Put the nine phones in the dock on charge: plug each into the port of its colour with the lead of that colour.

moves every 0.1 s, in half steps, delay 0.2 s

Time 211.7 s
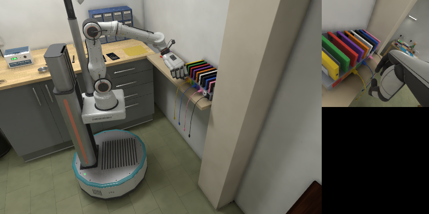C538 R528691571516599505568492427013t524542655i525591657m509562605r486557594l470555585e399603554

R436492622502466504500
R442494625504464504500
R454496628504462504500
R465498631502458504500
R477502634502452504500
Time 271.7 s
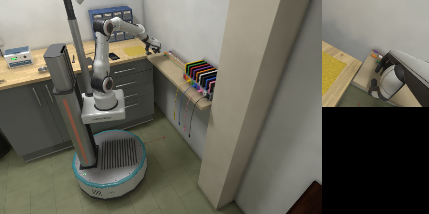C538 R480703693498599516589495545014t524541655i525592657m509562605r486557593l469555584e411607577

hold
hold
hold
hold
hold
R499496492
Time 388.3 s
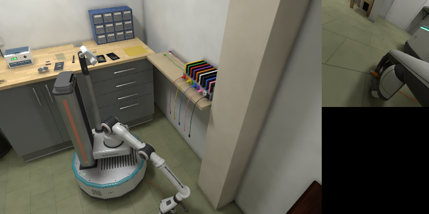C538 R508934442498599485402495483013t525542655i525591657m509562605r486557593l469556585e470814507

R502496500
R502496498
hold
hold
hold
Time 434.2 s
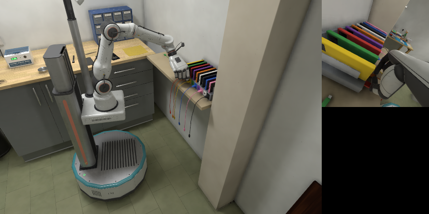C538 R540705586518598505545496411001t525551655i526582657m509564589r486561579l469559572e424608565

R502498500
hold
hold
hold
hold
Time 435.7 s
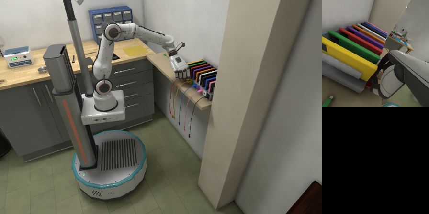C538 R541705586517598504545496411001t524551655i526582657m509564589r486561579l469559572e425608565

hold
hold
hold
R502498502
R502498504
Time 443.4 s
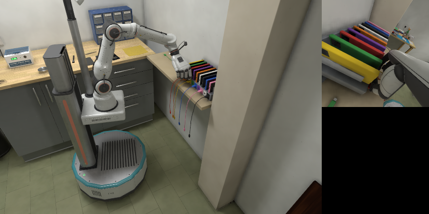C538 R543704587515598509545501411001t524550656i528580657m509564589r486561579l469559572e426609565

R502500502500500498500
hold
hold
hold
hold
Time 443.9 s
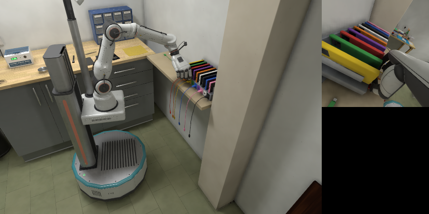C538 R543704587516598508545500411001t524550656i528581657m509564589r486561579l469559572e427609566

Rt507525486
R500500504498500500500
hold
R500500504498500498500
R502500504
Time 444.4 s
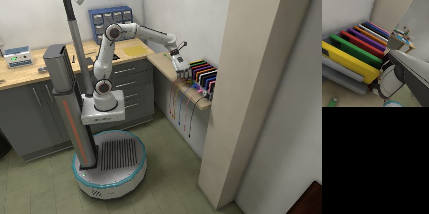C538 R543704587516598508545500411001t524551656i528581657m509564589r486561579l469559572e427609566

hold
hold
R502500502498498500500
R500500502496498498500
R500500502496500498500
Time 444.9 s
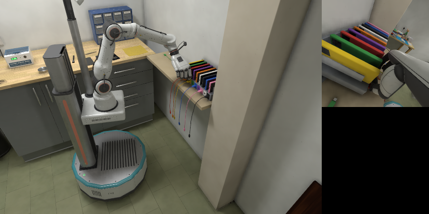C538 R543704587517598507545499410001t525551656i528581657m509564589r486561579l469559572e427609566

R498500502496500498500
R498500502496500496500
R498500502496500498500
hold
hold
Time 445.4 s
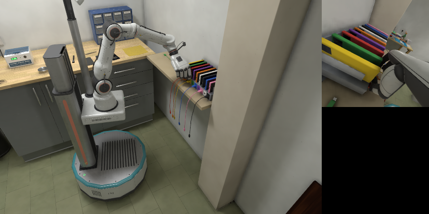C538 R543704588519598503545494411001t525551656i527581658m509564589r486561579l469559572e426609567

hold
hold
R500498500
hold
R498496498502500500500
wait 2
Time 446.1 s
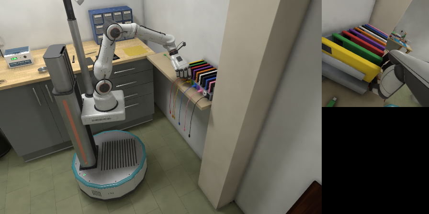C538 R543704588518598502545494411001t525551656i527581658m509564589r486561579l469559572e427609567

hold
hold
hold
hold
hold
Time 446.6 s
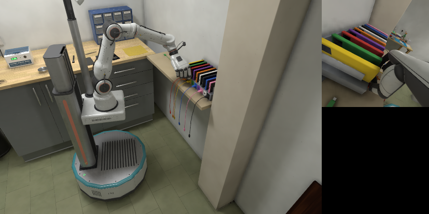C538 R542704588518598503545494411001t527551656i527581658m509564589r486561579l469559572e426609567

R496498498t504522487i502481488
R494496497t504520489i502483490
R490496495t503519489i501484490
R485496491t503518490
R479494490t503517491i500485491
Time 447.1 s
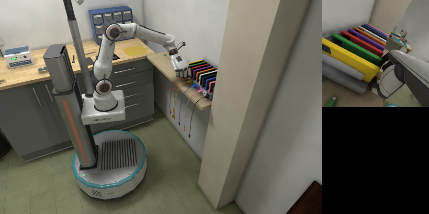C538 R542704587518598503545494411000t528551656i529581658m509564589r486561579l469559572e426609566

R475492488t502517491i503486493
R473490486t500516491i502487493
R473490486
R479492488i502486492
R483494491i503486492
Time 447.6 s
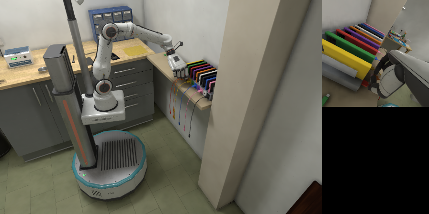C538 R537702585519598503545494411000t530551656i526581658m509564589r486561579l469559572e421607564

Rt499514493
hold
hold
hold
hold
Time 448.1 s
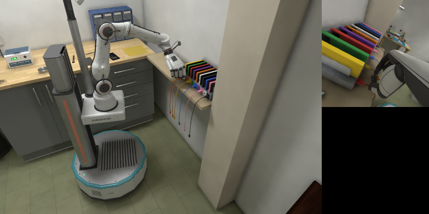C538 R533701583519598503545494411000t529552655i526582659m509564589r486561579l469559572e417606562

hold
hold
hold
hold
hold
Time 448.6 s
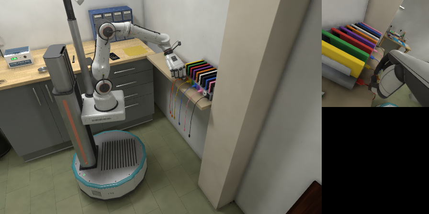C538 R534701583518598503545494411000t529552655i526582659m509564589r486561579l469559572e418606562

Rt498513493i503485491
hold
hold
hold
hold
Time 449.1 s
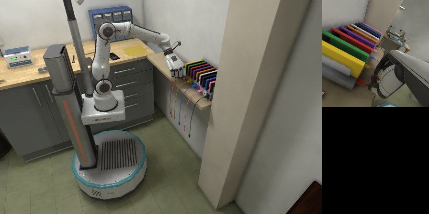C538 R534701583518598503545494411000t529552655i526582659m509564589r486561579l469559572e418606562

hold
hold
R496496496
R494494497t497513494
R490490495
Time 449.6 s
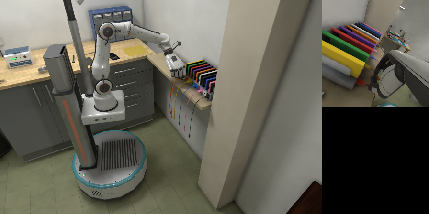C538 R534701583518598503545494411000t529552655i526582659m509564589r486561579l469559572e418606562

R485484491
R475472486
R466462483500500502500
R460448481
R458436479498498502500
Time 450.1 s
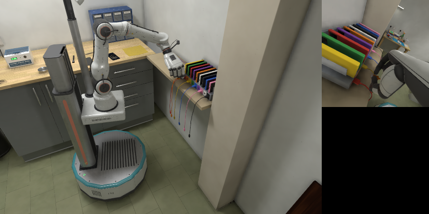C538 R530698581519598503545494411001t526551656i526582658m509564589r486561579l469559572e413605560

R457422483498494502500
R459410489498492502500
R466398497500490502500
R474392502500486502500
R481384510498482502500
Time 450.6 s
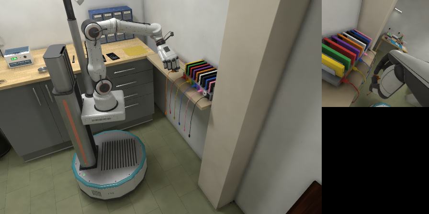C538 R519679577518598503548494413001t526551656i526582658m509564589r486561579l469559572e399603552

R483378515498480502500
R485376517500480502500
R487378517500480502500
R487380517500478500500
R488382519500478500500
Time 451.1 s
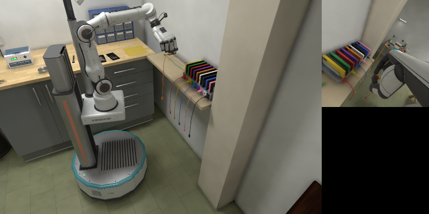C538 R513648580516599505561494421001t526551656i526582658m509564589r486561579l469559572e392604548

R490386521500478500500
R494400525500478500500
R500420530502478500500
R505440534502476500500
R511460541502474500500
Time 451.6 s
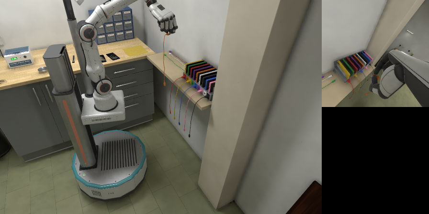C538 R510618585515599507576493435001t526551656i526582658m509564589r486561579l469559572e395604549

R518476545500474500500
R522488548500474500500
R524496550502474500500
R524500550504472498500
R524500550502472498500
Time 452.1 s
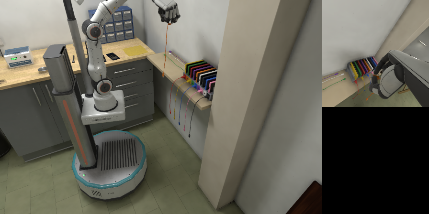C538 R513608597512599510589494454001t526551656i526582658m509564589r486561579l469559572e402603554

R524498550502474498500
R524500550502474498500
R524500550504472498500
R524498550504472500500
R524498550502474500500
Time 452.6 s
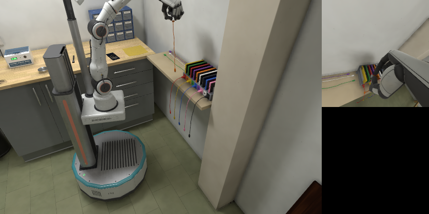C538 R519608611509599512597494478001t526551656i526582658m509564589r486561579l469559572e409604559

R526500550502474498500
R524500546502476498500
R520498543504478498500
R517498535504482500500
R512498525502486500500
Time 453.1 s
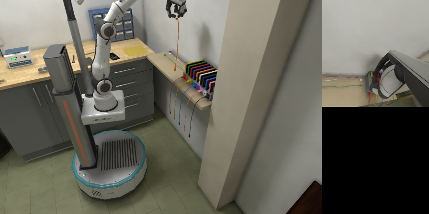C538 R525607626505599514600494503001t526551656i526582658m509564589r486561579l469559572e419606565

R509500515502490500500
R505498508
R500498502502498498500
hold
hold
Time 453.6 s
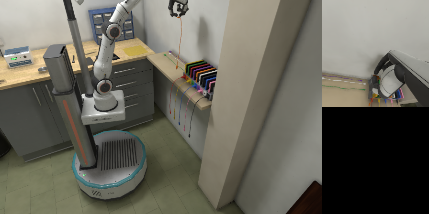C538 R529608633503599515599494515001t526551656i526582658m509564589r486561579l469559572e425609568

hold
hold
hold
hold
hold
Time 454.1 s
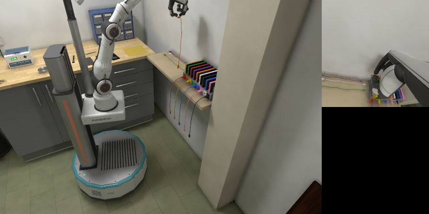C538 R528608633504599515599493515001t526551656i526582658m509564589r486561579l469559572e424608568

hold
Rt501513494i503485490
hold
R498496496
hold
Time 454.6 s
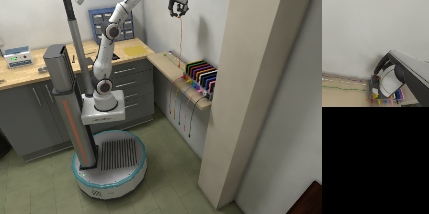C538 R528608633504599515599493515001t526551656i527581658m509564589r486561579l469559572e424608568

Rt501515492i500488493
hold
Rt501515491i500490496
Ri501492498
Rt501516490i501495500
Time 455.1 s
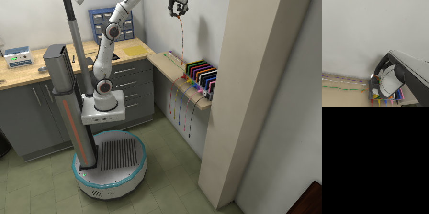C538 R528607633504599515599493515001t525549658i527577653m509564589r486561579l469559572e424608568

hold
hold
Rt501517489i500497501
hold
hold
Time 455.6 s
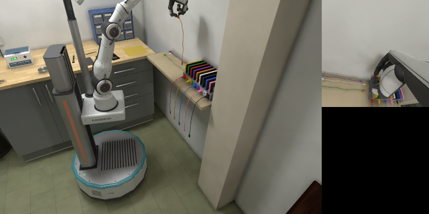C538 R528607633504599515599493515000t526548659i528574651m509564589r486561579l469559572e424608568

hold
hold
Rt501518488
Ri502490496
hold
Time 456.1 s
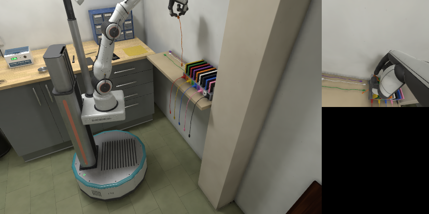C538 R528607633504599515599493515001t526550657i526580656m509564589r486561579l469559572e424608568

Rt500513493i502485492
Rt501511495
Rt501509498
hold
hold
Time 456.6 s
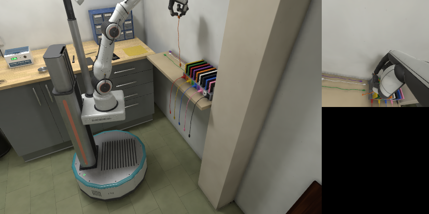C538 R528607633504599515599493515000t526555651i525584660m509564589r486561579l469559572e424608568

Ri503483489
hold
hold
hold
Rt500513493
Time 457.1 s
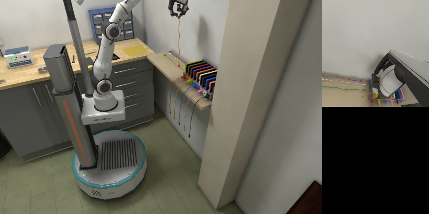C538 R528607633504599515599493515000t526552655i525583659m509564589r486561579l469559572e424608568

hold
hold
hold
hold
hold
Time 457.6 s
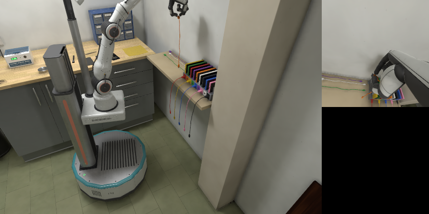C538 R528607633504599515599493515001t526551656i525582658m509564589r486561579l469559572e424608568

hold
R496502496t500513493i503486493
R494504497t500512493i503487493
R492508495500498500500i503488493
R490514495t500511494
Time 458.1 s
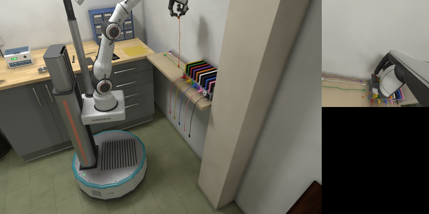C538 R528608633504599515599494515001t526551656i525582658m509564589r486561579l469559572e424608568

R485522493500498500500i501489494
R483524493500496500500t501510495
R481526491500496500500
R481528491500496500500
R482530495502496500500
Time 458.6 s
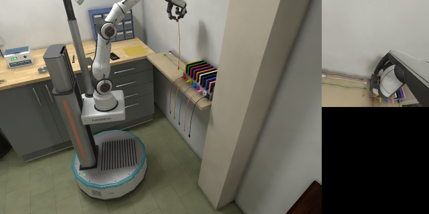C538 R525613632504599515598494517001t524551656i526581658m509564589r486561579l469559572e418606564

R484532499502496500500
R486534503500496500500
R487534509500494500500
R487538515500494500500
R488544521500494500500
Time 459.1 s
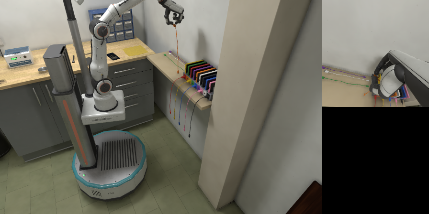C538 R521622632503599516598494521001t525551656i526581658m509564589r486561579l469559572e410604559

R486550531500492500500
R483556540500490500500
R480562548500490500500i502490495
R478568556500488500500
R475574562502488498500
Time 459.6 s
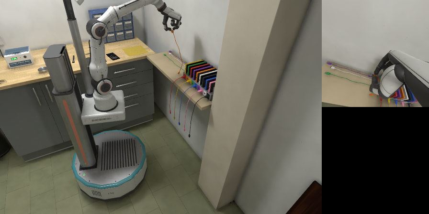C538 R518635639501599515596494528001t525551656i526581658m509564589r486561579l469559572e407604557

R471578567502490500500
R468578571502492500500
R466582577502494500500
R464584579502496500500
R463584583502496500500
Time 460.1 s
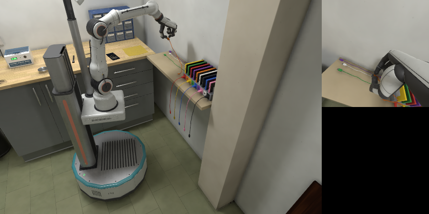C538 R510655657500599515592494538001t525551656i526581658m509564589r486561579l469559572e407604560

R463584583502496500500
R463586583502496500500
R462586581502496500500
R464582581502496500500
R466576575502496500500
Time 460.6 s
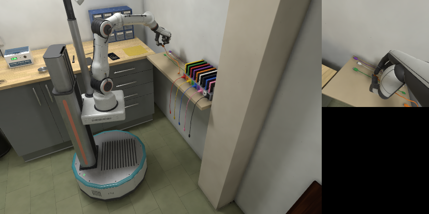C538 R500679680499599515591494542001t525551656i526581658m509564589r486561579l469559572e412606569

R467570569
R473562560502498498500
R478552548
R485542535
R490532523
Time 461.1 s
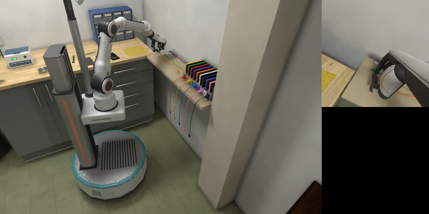C538 R491699699499599515589494545001t525551656i526581658m509564589r486561579l469559572e417611583

R493522513
R496514504
R498508500
R500504500
R500500498
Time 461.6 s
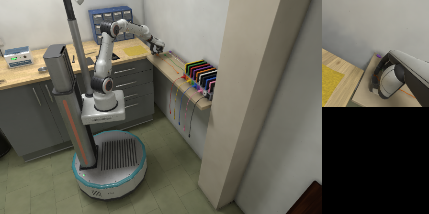C538 R488708706499599515589494545001t525551656i526581658m509564589r486561579l469559572e418614589

hold
hold
hold
Rt501508496i501492496
Rt500503499i500497499
Rt500499500i500501500
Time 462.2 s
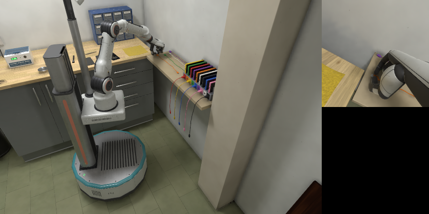C538 R488709706499599515589494545001t525551656i526581658m509564589r486561579l469559572e418614589

Rt500498500
Rt500497500i500503500
Rt500495500i499505500m500499504r500499502l500499502
Rt500492499i499509499m500499508r500495505l501497507
Rt500494499m500499508r500497508l501498505
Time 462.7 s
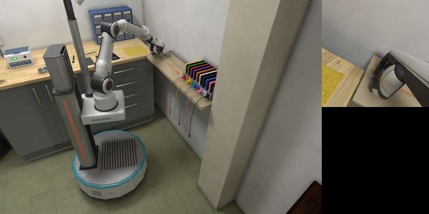C538 R488709706499599515589494545003t525549656i526583658m509564589r486561579l469559572e418614589

Rm499500509r500499505l501497505
Rm499499508r500500503l501499506
Rm500499507r500500503
Rl500501504
Rm500500502r500500503l500500503
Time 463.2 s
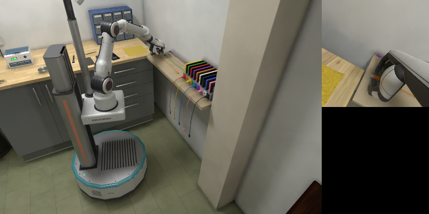C538 R488709706499599515589494545014t524542655i525592657m509563601r486558587l469555579e418614589

Rm500500501r500500503
Rr500500503
R500500498m500500501r500500503
hold
hold
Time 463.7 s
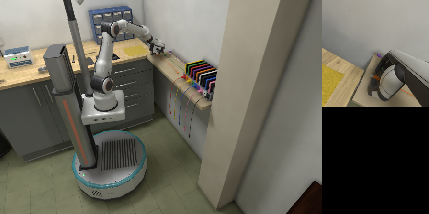C538 R488709706499599515589494545014t524541655i525592657m509562605r486557592l469555585e418614589

hold
R498496498
R498492498
R494486495
R491482491500500502500
R489482491
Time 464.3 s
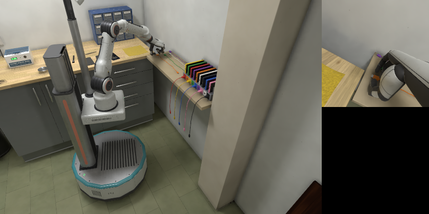C538 R488709706499599515589494545014t524541655i525592657m509562605r486557594l469555585e418614589

R489486491
R487488491
R489490491
hold
hold
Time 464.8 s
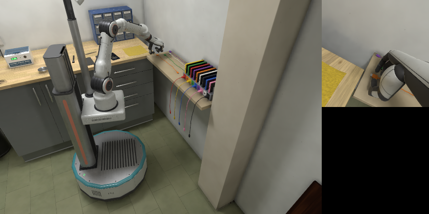C538 R486705704499599515589494545014t524541655i525592657m509562605r486557594l469555585e416612586

hold
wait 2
R504500498i500499500
R508506497502498502500t500503499i500497499m500500499r500500499l501500499
R512510497t500502500i500497500m499500500r499500500l501500500
R516512497500498500500t500502499i500498499m500500499
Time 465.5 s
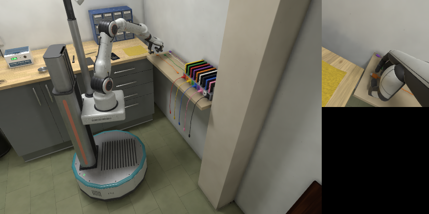C538 R485705703498599515589494545014t525541655i525592657m509562605r486557594l469555585e416612586

R516512497500496500500t500505498i501495498m500500497r500500497l500501497
R514512497t500499500i500499500m500500501r500500501l500501500
R510512497t500502499i500497499m500501500r500500499l500500499
R504510498t500499501i500501501m500500503r500500502l500499502
R500508498t500502500i500498499m500501500l501500500
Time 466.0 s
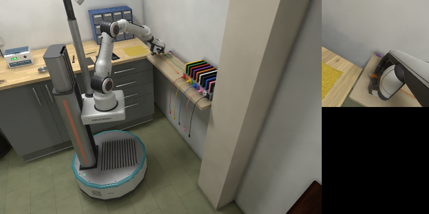C538 R489709703497599516588495547007t525546653i525587655m509561603r486557592l470556583e419613587

R500504496t500499501i500501501m500500501l501500501
Rm500500501
hold
hold
Rt500505500i500495500
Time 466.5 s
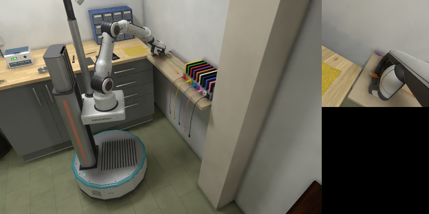C538 R490711703497599516588495547009t524545654i525589657m509561605r486557594l470556585e419613588

hold
Ri501495500
Rt500503501i501495500
Rt500498500i500499499
Rt500501499i500497498m500500498r500500499l500500499
Rt501505496i501494496m500500495r500500496l500500496
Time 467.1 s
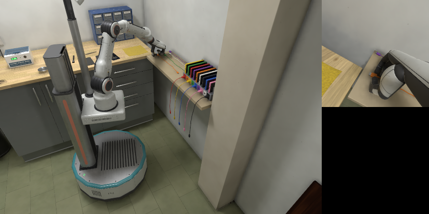C538 R490711703497599516588495547002t525549655i526584657m509561605r486557594l470556585e419613588

Rt501508496i501492496l501500496
R498496498m500500495r500500496l501501496
R498492498t501508497i501493497m500500495r500500496l501501496
R500486498r500500496
R500480498m500500496r500501496l500501497
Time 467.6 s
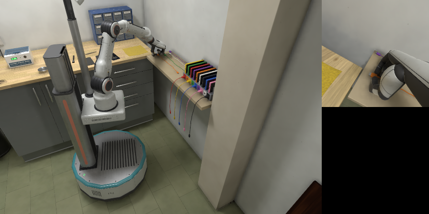C538 R490711703497599516588495547001t525550653i526582656m509562600r486557590l470556581e419613588

R500480498t501508497i502492497m500500496r500501496l500501497
R498486498
R498492498t501509497i501492497m500500496r499501496l500501497
hold
R500498498m500501497r499501497l500501498
